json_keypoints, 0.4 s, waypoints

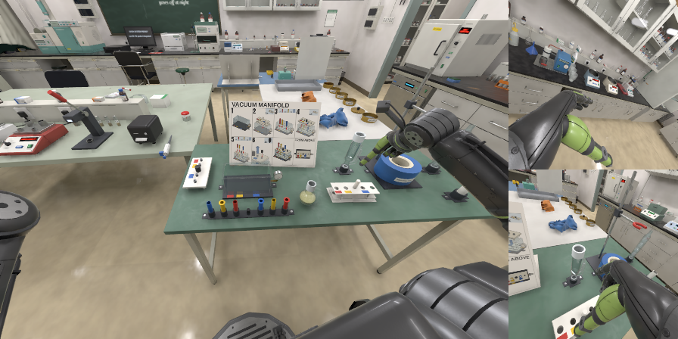R 410 -553 203, 35 12 -93, 40 -92 3, 72, tips 15 -12 123, 16 105 124, 6 44 74, -10 40 66, -21 39 60. L 173 618 503, 29 89 -36, 96 -28 9, 96, tips 15 12 123, 21 -106 124, 4 -106 125, -13 -107 122, -28 -104 102. Base. Head -19 42. Camera 100 -28 553, 70 -24 -67, -32 -95 0
{"right": {"points": [368.2, -567.3, 314.3, 391.4, -510.7, 201.3, 428.0, -594.9, 203.9], "thumb": [15.1, -12.3, 123.0], "index": [15.6, 105.5, 123.8], "middle": [5.9, 43.7, 74.3], "ring": [-10.1, 40.4, 65.9], "little": [-21.4, 39.0, 59.7]}, "left": {"points": [138.0, 512.2, 546.5, 228.3, 602.4, 508.3, 117.3, 634.5, 497.8], "thumb": [15.0, 12.0, 123.1], "index": [21.1, -105.6, 124.2], "middle": [4.0, -106.2, 125.3], "ring": [-12.6, -106.9, 121.5], "little": [-28.1, -104.4, 102.2]}, "base": [0.0, 0.0, 0.000], "head": [-0.329, 0.733]}

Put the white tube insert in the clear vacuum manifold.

{"right": {"points": [365.1, -569.7, 311.5, 385.8, -512.1, 198.6, 420.0, -597.2, 198.7], "thumb": [14.9, -12.0, 123.1], "index": [15.7, 105.6, 124.2], "middle": [5.9, 43.7, 74.2], "ring": [-10.2, 39.8, 66.0], "little": [-20.8, 38.6, 59.4]}, "left": {"points": [137.9, 512.2, 547.1, 228.2, 602.4, 508.7, 117.2, 634.4, 498.2]}, "base": [-0.1, -0.1, 0.000]}
